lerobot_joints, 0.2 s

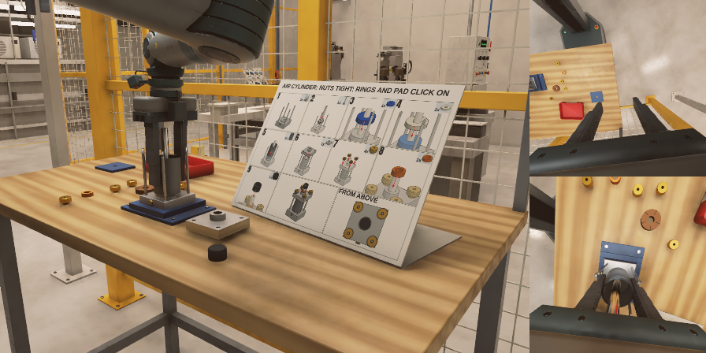R joints 65 48 -83 118 -108 88 -20, 487 -229 912, -6 0 -100, 100 0 -6, 55. L joints 117 57 -93 98 -72 107 -136, 560 383 1296, -1 -1 -100, -1 100 -1, 70. Torso joints 815. Base. Camera -100 -953 1140, 76 60 -24, 62 -79 -1
{"right_j1.pos": 64.7, "right_j2.pos": 47.7, "right_j3.pos": -83.4, "right_j4.pos": 118.1, "right_j5.pos": -107.8, "right_j6.pos": 88.1, "right_j7.pos": -20.2, "right_grip.pos": 43, "left_j1.pos": 117.4, "left_j2.pos": 56.8, "left_j3.pos": -93.5, "left_j4.pos": 98.1, "left_j5.pos": -71.7, "left_j6.pos": 106.9, "left_j7.pos": -136.0, "left_grip.pos": 55, "t1.pos": 815.0, "forward.pos": 0.0, "left.pos": 0.0, "turn_left.pos": 0.0}

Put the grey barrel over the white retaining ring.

{"right_j1.pos": 64.5, "right_j2.pos": 47.7, "right_j3.pos": -83.5, "right_j4.pos": 118.7, "right_j5.pos": -108.4, "right_j6.pos": 88.1, "right_j7.pos": -19.6, "right_grip.pos": 35, "left_j1.pos": 117.4, "left_j2.pos": 56.9, "left_j3.pos": -93.5, "left_j4.pos": 98.1, "left_j5.pos": -71.7, "left_j6.pos": 106.9, "left_j7.pos": -136.0, "left_grip.pos": 55, "t1.pos": 815.0, "forward.pos": 0.1, "left.pos": 0.1, "turn_left.pos": 0.0}
